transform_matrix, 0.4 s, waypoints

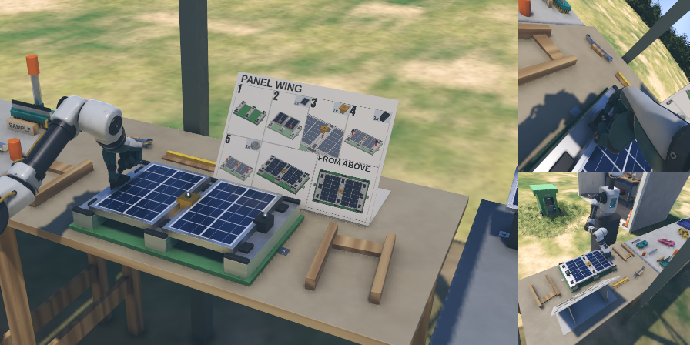R 558 -402 74, 0 1 -100, 95 30 0, 10, tips 17 29 107, 18 64 107, 7 44 74, -10 41 66, -21 39 59. Base. Camera -515 -1292 811, 80 39 -47, 44 -90 2
matrix: -0.298 0.955 -0.001 0.558 0.955 0.298 0.007 -0.402 0.007 0.001 -1.000 0.074; gripper: 0.010; thumb: 0.017 0.029 0.107; index: 0.018 0.064 0.107; middle: 0.007 0.044 0.074; ring: -0.010 0.041 0.066; little: -0.021 0.039 0.059
base: 0.000 0.000 0.000

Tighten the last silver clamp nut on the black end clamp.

matrix: -0.298 0.955 -0.009 0.556 0.955 0.298 0.003 -0.402 0.006 -0.008 -1.000 0.064; gripper: 0.009; thumb: 0.017 0.031 0.107; index: 0.018 0.063 0.107; little: -0.021 0.040 0.060
